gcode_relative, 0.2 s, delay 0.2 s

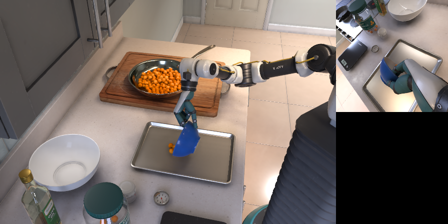R 477 -335 144, -14 75 -65, 81 -29 -51, 0, tips 17 41 124, 22 56 125, 7 52 124, -10 43 56, -22 42 51. Camera 1023 354 945, -41 -65 -64, -85 53 0

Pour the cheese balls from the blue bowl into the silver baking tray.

G91 G1 X4.9 Y-5.0 Z1.8 A3.5 B2.9 C0.1 S0.0
